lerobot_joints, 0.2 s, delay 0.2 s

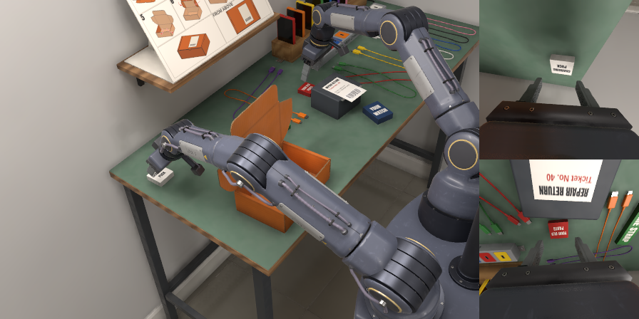R joints 15 52 -17 47 1 61 -25, 648 -462 82, 24 -1 -97, 3 100 0, 63. L joints -7 64 0 50 -22 31 12, 784 113 75, 60 -14 -78, 9 99 -11, 68. Torso joints 512. Base. Camera -90 802 1054, 48 -56 -68, -80 -59 -8
{"right_j1.pos": 15.1, "right_j2.pos": 51.7, "right_j3.pos": -17.2, "right_j4.pos": 46.9, "right_j5.pos": 1.2, "right_j6.pos": 60.9, "right_j7.pos": -24.8, "right_grip.pos": 58, "left_j1.pos": -6.5, "left_j2.pos": 64.4, "left_j3.pos": -0.3, "left_j4.pos": 49.8, "left_j5.pos": -22.5, "left_j6.pos": 30.9, "left_j7.pos": 12.3, "left_grip.pos": 62, "t1.pos": 511.9, "forward.pos": 0.0, "left.pos": 0.0, "turn_left.pos": 0.0}

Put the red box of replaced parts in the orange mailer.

{"right_j1.pos": 15.9, "right_j2.pos": 54.3, "right_j3.pos": -16.9, "right_j4.pos": 46.1, "right_j5.pos": 1.5, "right_j6.pos": 59.1, "right_j7.pos": -24.9, "right_grip.pos": 58, "left_j1.pos": -6.5, "left_j2.pos": 64.3, "left_j3.pos": -0.3, "left_j4.pos": 50.0, "left_j5.pos": -22.5, "left_j6.pos": 30.8, "left_j7.pos": 12.3, "left_grip.pos": 62, "t1.pos": 511.8, "forward.pos": 0.0, "left.pos": 0.1, "turn_left.pos": 0.0}
